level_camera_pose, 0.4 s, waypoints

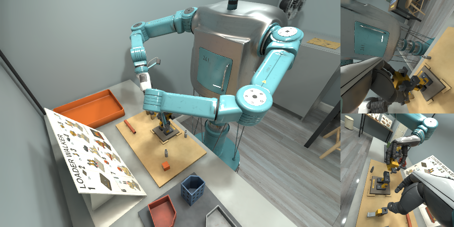R -115 516 668, 15 99 -3, 5 -4 -100, 20, tips 15 22 124, 15 71 126, 7 44 74. L -44 499 549, -34 86 37, -73 0 -68, 31, tips 15 -16 124, 14 -78 125, 7 -45 62. Base. Camera 1465, -3 67 74, 100 4 0
R471629417515599497505496400020t500500500i500500500m500500500 L489625387466586537427500432031t500500500i500500500m500500500 B500500500

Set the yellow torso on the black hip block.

R468632422525595482455495411020m499500500 L486629392471587540420500440016t500484497i502516498
